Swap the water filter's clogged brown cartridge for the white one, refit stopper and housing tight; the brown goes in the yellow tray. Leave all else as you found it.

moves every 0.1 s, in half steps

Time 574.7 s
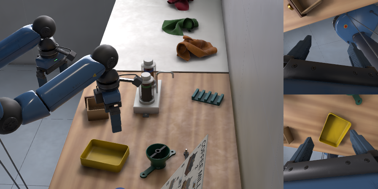C535 R469721534502600503527503404094e403679489 L416721585501600500447501415094e343688563

hold
R499498497500512500500 L506496496501510498500
R498494493499530497500 L516492491500524496500
R495488485500556494500 L530488484501542492500
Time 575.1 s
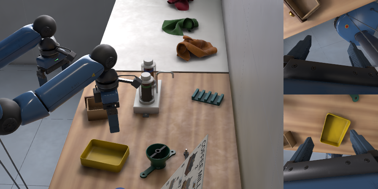C535 R469720533504600502511502401094e403679488 L418720584503600500436502423094e343688564

R494482478503586493500 L544484476503560486500
R491480473506604491500 L550480472504572484500
R492478471506608490500 L552478471507576483500
R492478471509610488500 L553478474509576482500
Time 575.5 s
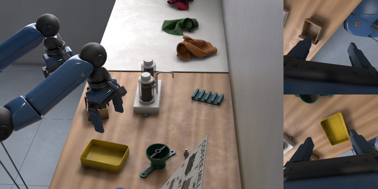C535 R468715527513599501438508422094e398682485 L429716578515599500406514468094e347689568

R491478473511610487500 L553478474511574483500
R491480473516610487500 L552478471513574484500
R491478473518608486500 L552478471515574482500
R492478471520608486500 L552478471517572483500
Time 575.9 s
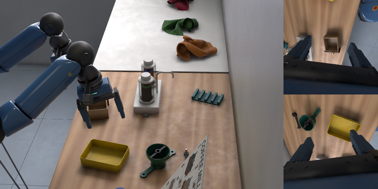C535 R466711521523597498403523495094e392685481 L441711572527596498407527525094e353690570

R492478471523608485500 L551478473520572482500
R493478474526606484500 L551478473522572483500
R493478474528606483500 L553478474524570482500
R491478473532606485500 L546480477524558483500
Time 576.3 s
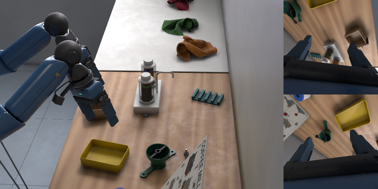C535 R464706515532594495435526571094e387687478 L453706566539592497438528573094e360691571

R491476473534604483500 L533484483518542488500
R492478471535604482500 L517492489509526493500
R491478473538602480500 L506496496503510497500
R491478473542602480500
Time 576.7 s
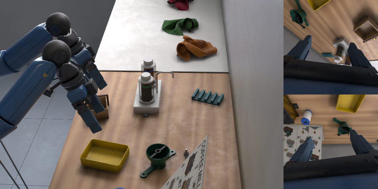C535 R462701508541591493509504600094e382689475 L456705564542591497452526584094e362691571

R491476473545600479500
R491476473545598479500
R491478473547596478500
R494482476541578482500
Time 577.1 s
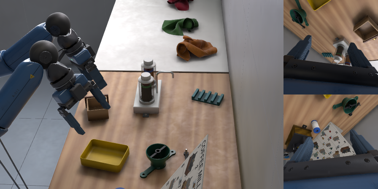C535 R460696502550586490569467564094e377690471 L456705564542590497452526584094e362691571

R496486483531554486500
R497492490516532491500
R499498497505512498500
hold
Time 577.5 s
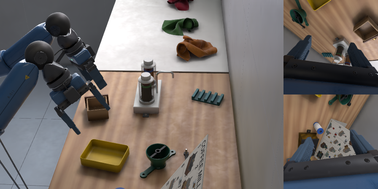C535 R460694501552585489579457545094e375691470 L456705564542590497452526584094e362691571

hold
hold
B500503501
B502510503
B504520507
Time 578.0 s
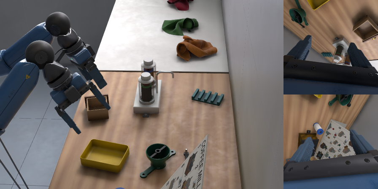C535 R460694502552585490578457545094e376691472 L456704565542590497451526584094e362691573

B505531510
B506540513
B507547515
B508553518
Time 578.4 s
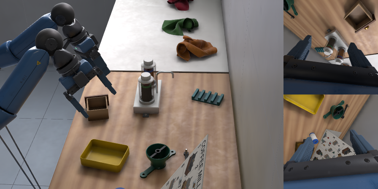C535 R464695524552585492577458548094e380691490 L457705586542591499448526582094e363691590

B508557519
B508559520
B509558520
B509557519
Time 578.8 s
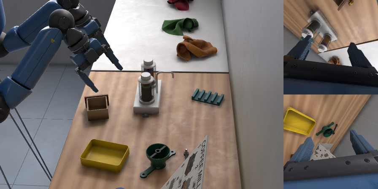C535 R467694557553585495574458553094e386691518 L457705619543590501443526578094e363691617

B508555518
B507551517
B507544515
B506536512
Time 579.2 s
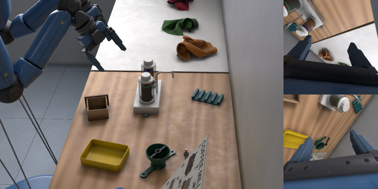C535 R469695584553585497571458557094e390691543 L456705645542591503440526575094e362691640

B504527509
B502518506
B501508503
hold
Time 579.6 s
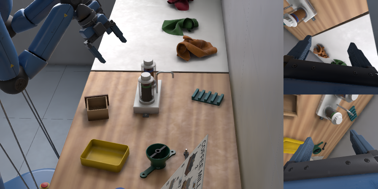C535 R469695598553585498570458558094e391691552 L454705659542591504438526574094e361691649

hold
hold
hold
hold
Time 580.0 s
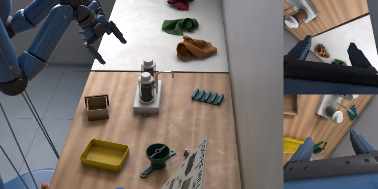C535 R469695596553585499570458558094e391691552 L454705657542590504438526574094e361691649

R504500512509512504477 L500502500506518500460 B500500500
R511502517523528507500 L501504492516538502460
R519506527537550515500 L502508484527562502460
R530512540547568523500 L504510478535580503460
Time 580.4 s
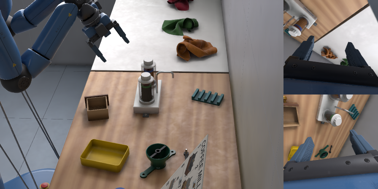C535 R471695600548588502582455534086e395690555 L454706656542590503461515591074e360691649

R545520556545580528500 L504512480540588503464
R557528568537582536500 L503512482538590502500
R565534570526574538500 L502512484538588502500
R567538569513566537500 L503512482538586502500
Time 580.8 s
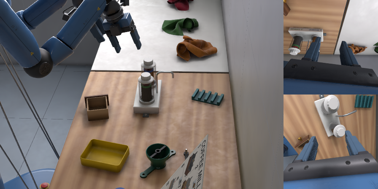C535 R483701614526596505592476470071e413683567 L455708652542591501527486595043e359691649

R562536561506556534500 L502510479536584501500
R557530552501548530500 L501508481534580501500
R544524541499538523500 L501510481534582501500
R530516529498526516500 L504510480537586499500
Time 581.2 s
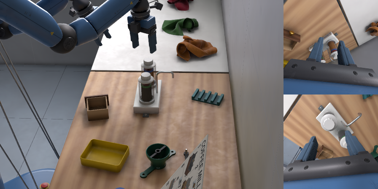C535 R496708626504600501577498437071e431668579 L456711647542591499576465554038e359691649

R515508517499514508500 L502510479539588498500
R506502507 L501510481539590498500
L500510483533578498500
L501506486524558499500
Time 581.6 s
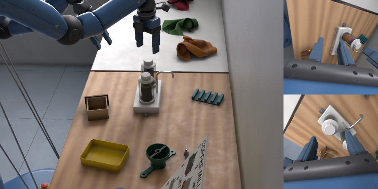C535 R498710628500600500573500432071e435664581 L456713643542591497590458487038e358691650

R498500499500500500500 L501504492513534499500
L501500498504512500500
hold
hold
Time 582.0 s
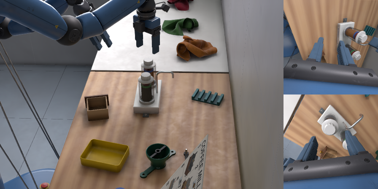C535 R498710628500600500573500432071e434664581 L456714642542591497586459471038e359691650

R500502500500500500491
R499516502
R499534504
R499548504
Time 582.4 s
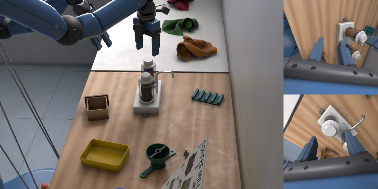C535 R498714628500600500573500432065e434664581 L456714642542591497587459471038e359691650

R501554503
R499546502
R500534500501500498462
R498520499
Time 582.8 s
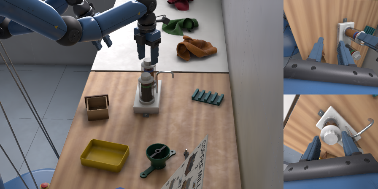C535 R498724629500600500573500432048e434665581 L457714642542591497587459471038e359691650

R498508499
hold
hold
R499502502500470500500
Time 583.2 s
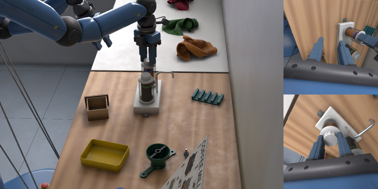C535 R498725629500600500573500432035e434665581 L456714642542591497587459471038e359691650

R499502502500436500500
R499502502500408500500
R499500502500390500500
R497500501500382500500
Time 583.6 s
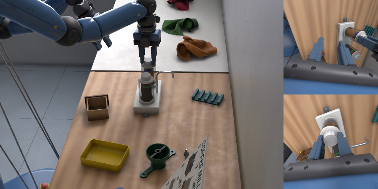C535 R498725628500600500597500477035e434665581 L456714642542591497587459471038e359691650

R497500501500382500500
R497500501500382500500
R497500501500382500500
R497500501500382500500
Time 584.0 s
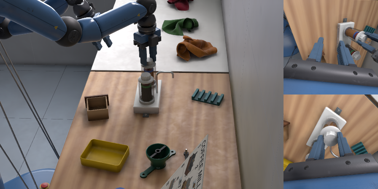C535 R498724629500600500571500570035e434665581 L457714642542591497587459471038e359691650

R497500501500382500500
R497500501500384500500
R497500501500382500500
R497500501500382500500
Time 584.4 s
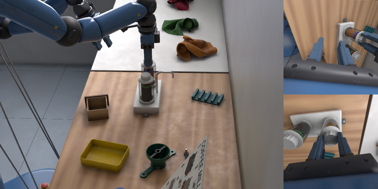C535 R498724629500600500490500599035e434665581 L457714642542591497587459471038e359691650

R497500501500384500500
R497500501500382500500
R497500501500382500500
R498500499500382500500
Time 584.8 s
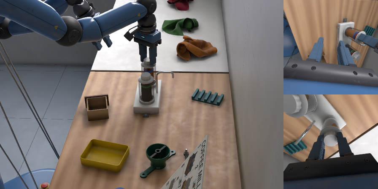C535 R498724629500600500416500554035e434665581 L456714642542591497587459471038e359691650

R498500499500384500500
R498500499500384500500
R498500499500382500500
R498500499500382500500
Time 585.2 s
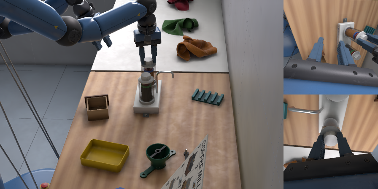C535 R498724629500600500405500469035e434665581 L456714642542591497587459471038e359691650

R498500499500384500500
R498500499500384500500
R500500500500382500500
R500500500500382500500
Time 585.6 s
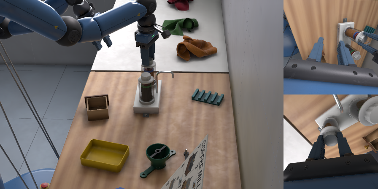C535 R498724629500600500465500406035e434665581 L456714642542591497587459471038e359691650

R500500500500386500500
R499500502500402500500
R499500502500424500511
R500500500500456500500
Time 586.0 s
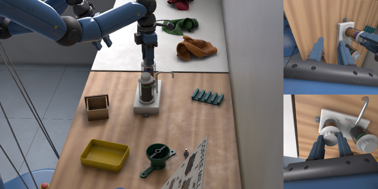C535 R498724629500600500531500405035e434665581 L456714642542591497587459471038e359691650

R500500500500482500500
hold
hold
R500500500
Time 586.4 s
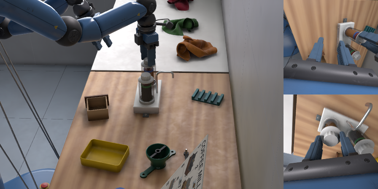C535 R498724629500600500544500410046e434665581 L456714642542591497587459471038e359691650

hold
hold
hold
R500498500500528500500
R500498500500562500500
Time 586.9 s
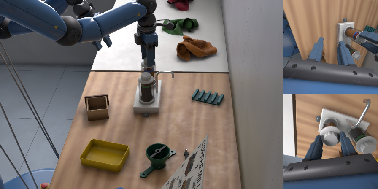C535 R498724629500600500530500404046e434665581 L456714642542591497587459471038e359691650

R500500500500590500500
R498500499500608500500
R498500499500614500500
R500500500500616500500
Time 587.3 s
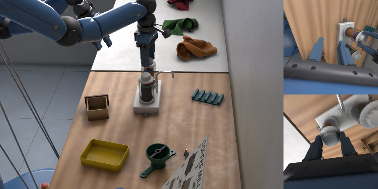C535 R498724629500600500451500413046e434665581 L456714642542591497587459471038e359691650

R500500500500618500500
R500498500500616500500
R500498500500616500500
R500500500500618500500
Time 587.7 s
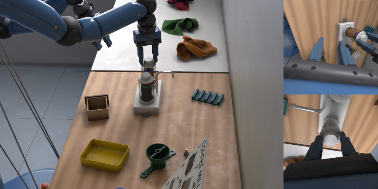C535 R498724629500600500401500484046e434665581 L456714642542591497587459471038e359691650

R500500500500616500500
R498500499500616500500
R498500499500618500500
R500500500500616500500
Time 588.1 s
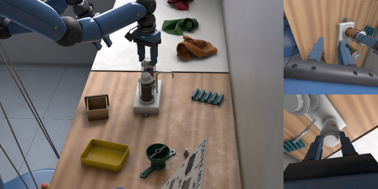C535 R498724629500600500425500567046e433665581 L456714642542591497587459471038e359691650

R500498500500616500500
R500498500500618500500
R500500500500618500500
R500500500500616500500
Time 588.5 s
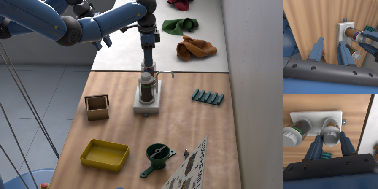C535 R498724629500600500505500600046e434665581 L456714642542591497587459471038e359691650

R500500500500616500500
R500498500500616500500
R500498500500618500500
R498500499500618500500
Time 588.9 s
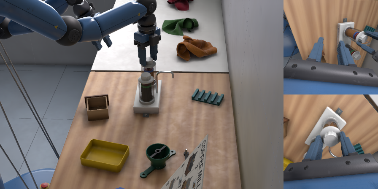C535 R498724629500600500581500559046e434664581 L456714642542591497587459471038e359691650

R498500499500616500500
R500500500500616500500
R500500500500616500500
R500500500501614498500
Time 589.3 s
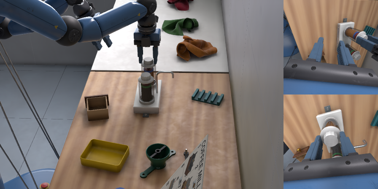C535 R498724629499600500599501485046e434664581 L456714642542591497587459471038e359691650

R500498500501598498500
R500498500500576500479
R500500500500544500500
hold
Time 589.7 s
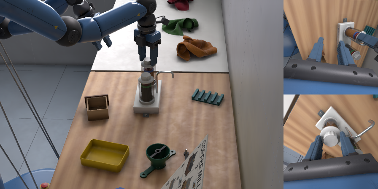C535 R498724629500600500574500433046e434665581 L456714642542591497587459471038e359691650

R498500499500476500500
R498498499500440500500
R497498501500412500500
R497498501500392500500
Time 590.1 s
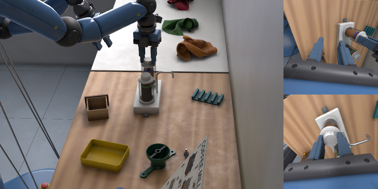C535 R498724629500600500598500478034e433665581 L457714642542591497587459471038e359691650

R497498501500384500500
R497498501500384500500
R497498501500382500500
R497498501500382500500
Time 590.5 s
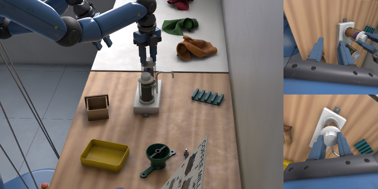C535 R498724629500600500578500562034e434665581 L457714642542591497587459471038e359691650

R497498501500384500500
R497498501500384500500
R497498501500382500500
R497498501500382500500
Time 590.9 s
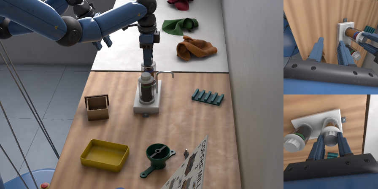C535 R498724629500600500501500600034e434665581 L457714642542591497587459471038e359691650

R497498501500384500500
R497498501500382500500
R497498501500382500500
R497498501500384500500
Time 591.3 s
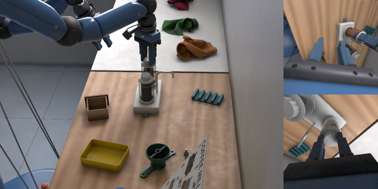C535 R498724629500600500430500572034e434665581 L457714642542591497587459471038e359691650

R497498501500382500500
R497498501500382500500
R497498501500382500500
R498498499500384500500
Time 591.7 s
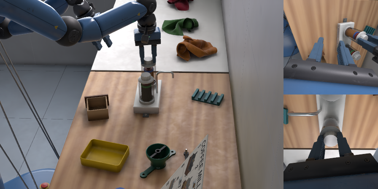C535 R498724629500600500402500479034e434665581 L457714642542591497587459471038e359691650

R498498499500384500500
R497498501500382500500
R497498501500382500500
R497498501500382500500
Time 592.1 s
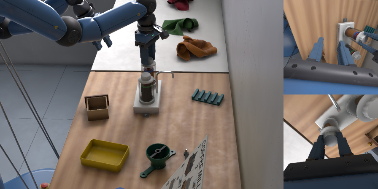C535 R498724629500600500455500411034e434665581 L457714642542591497587459471038e359691650

R497498501500382500500
R499498502500386500500
R499498502500404500500
R498498499500424500512
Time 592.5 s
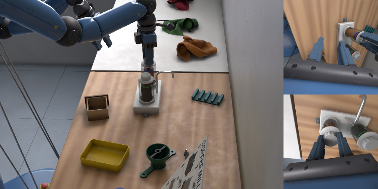C535 R498724629500600500531500405034e434665581 L456714642542591497587459471038e359691650

R498498499500454500500
R499498502500482500500
hold
hold
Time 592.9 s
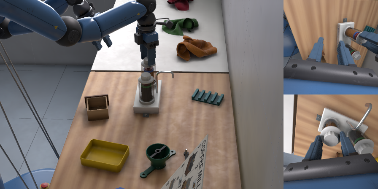C535 R498724629500600500544500410046e434665581 L456714642542591497587459471038e359691650

R498500499500500500500
hold
R501500498
hold
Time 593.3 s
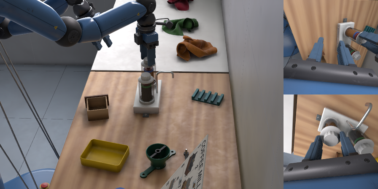C535 R498724629500600500544500410046e433665581 L456714642542591497587459471038e359691650

R500498500
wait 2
R500500500500530500500
R500500500500562500500
R500500500500588500500
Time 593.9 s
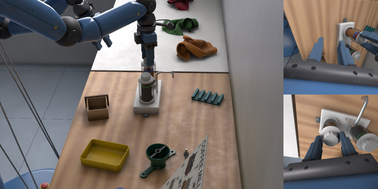C535 R498724629500600500523500403046e433665581 L456714642542591497587459471038e359691650

R500498500500608500500
R500498500500616500500
R500500500500616500500
R498500499500616500500
